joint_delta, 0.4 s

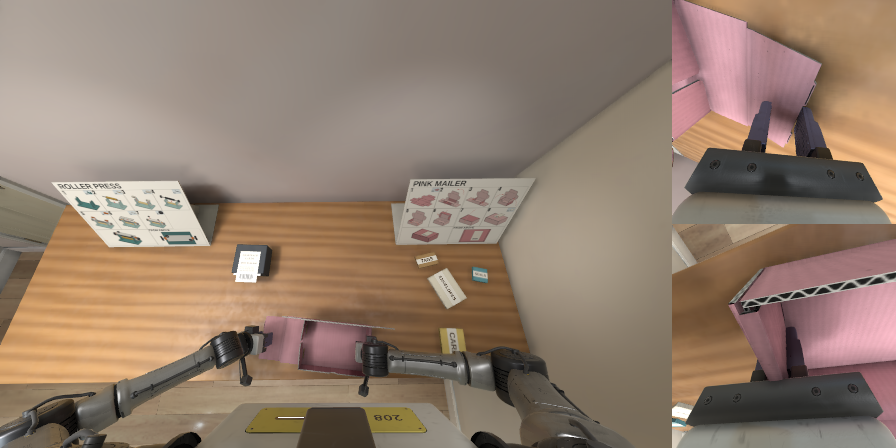R joints 6 33 -89 107 7 -75 93, 94 -108 22, 0 0 -100, 10 99 0, 9. L joints -13 55 -59 109 22 -37 56, 129 252 31, 7 -31 -95, 6 95 -31, 32. Torso joints 685. Base. Head 0 69. Camera 216 0 908, 36 0 -93, 0 -100 0

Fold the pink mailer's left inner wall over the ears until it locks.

R498496500485500517500499 L616536390495793555318498 T499 B500500500
